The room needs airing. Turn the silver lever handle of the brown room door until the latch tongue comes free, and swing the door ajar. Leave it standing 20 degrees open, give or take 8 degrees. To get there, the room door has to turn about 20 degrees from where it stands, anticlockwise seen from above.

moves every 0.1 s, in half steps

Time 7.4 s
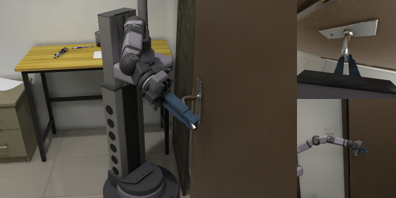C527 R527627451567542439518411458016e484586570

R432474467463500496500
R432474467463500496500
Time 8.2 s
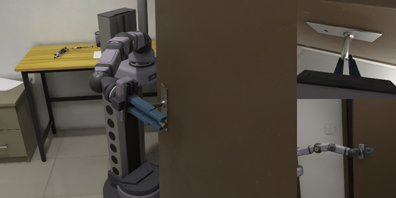C527 R505619440569514429511401492016e471600565

hold
hold
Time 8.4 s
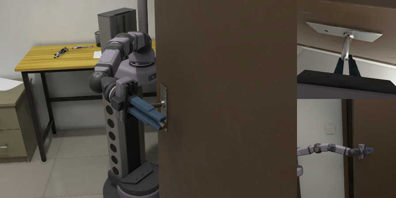C527 R505619440569514429511401492016e471601565

R496498498494500499540
R496498498494500499540
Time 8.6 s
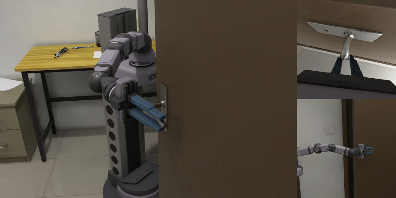C527 R505619440569514429512401492042e471601565

R498498497495502496533
hold
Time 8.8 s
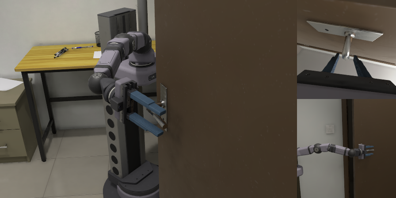C527 R505619440569512428510401493059e471601565

R498498501
R482498510
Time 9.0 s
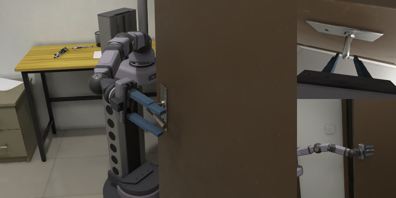C527 R504619440569512428510401494059e471601565

R461494521
R437492535
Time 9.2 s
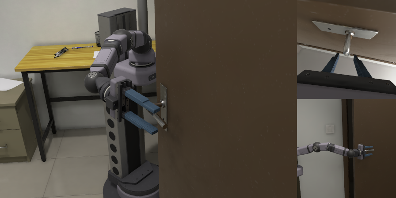C527 R499618443568511428510401494059e469598567

R418490546
R409490551
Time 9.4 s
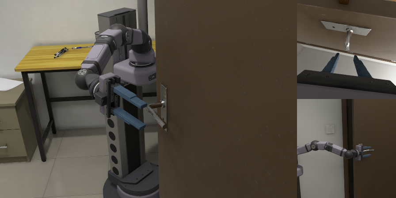C527 R489617448568511428510401494059e465593570

R414490551501498502500
R430492540
